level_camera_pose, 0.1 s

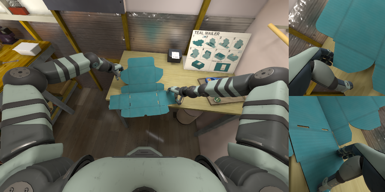R 204 651 412, -2 100 5, -56 -5 83, 81, tips 13 -10 103, 17 88 105, 4 85 107, -10 89 102. L -172 539 516, 2 100 3, -32 4 -95, 63, tips 12 -2 104, 18 -77 105, 3 -78 105, -10 -78 102. Base. Head 0 58. Camera 1525, 0 85 53, 100 0 0
R551663353498600505444495583081t500500500i500500500m500500500r500500500 L457635379502600503468504405063t500500500i500500500m500500500r500500500 B500500500 E500500

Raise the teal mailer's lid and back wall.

R551668352499600499444500583080t500506502m501514499 L457635380502600503468504405063
